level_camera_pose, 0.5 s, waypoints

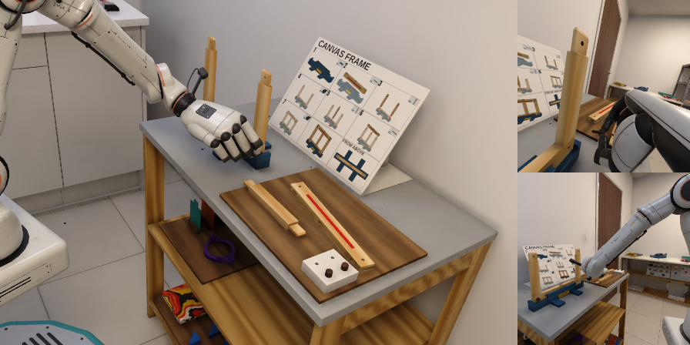R 44 611 1050, 59 81 2, 59 -41 -70, 0, tips 23 50 154, 26 79 157, 10 64 88, -14 61 80, -31 59 72. Base. Camera 671, 5 52 85, 99 -10 0
R511653513559581502559459430000t500500500i500500500m500500500r500500500l500500500 B500500500

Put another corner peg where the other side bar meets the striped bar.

R507659525565575509548468418000t502511495i502489495l501499500
